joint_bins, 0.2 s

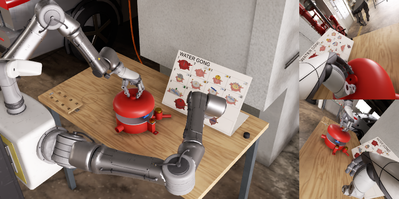R joints 49 83 -38 103 112 -66 -33, 609 -400 176, 0 0 -100, 48 87 0, 35, tips 14 25 134, 26 76 135, 7 77 136, -11 43 71. L joints 140 20 -147 113 128 13 25, 619 -21 171, 0 0 -100, -64 76 0, 26, tips 15 -28 134, 27 -70 135, 7 -69 136, -12 -47 60. Torso joints 677. Base. Camera -378 -1061 1273, 57 54 -62, 66 -75 -3

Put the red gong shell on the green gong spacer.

128 128 128 128 128 128 128 86 128 128 128 128 128 128 128 128 128 128 128 128 127 126 131 127 147 126 110 27 128 128 128 128 128 128 128 128 128 128 128 128 128 128 128 128
